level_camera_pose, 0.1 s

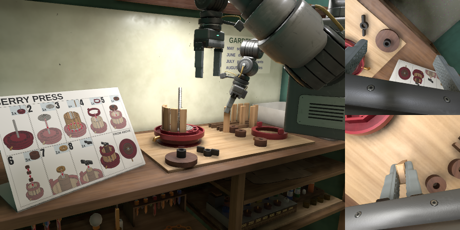R 251 221 1206, -37 93 6, 17 0 99, 11. L 107 37 813, 0 100 0, -54 0 -84, 110. Base. Camera 1169, 0 20 98, 100 -2 0
R563555551463593506517500599011 L527509453500600500446500416110 B500500500

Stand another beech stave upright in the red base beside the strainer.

R559546549462593501503500600000
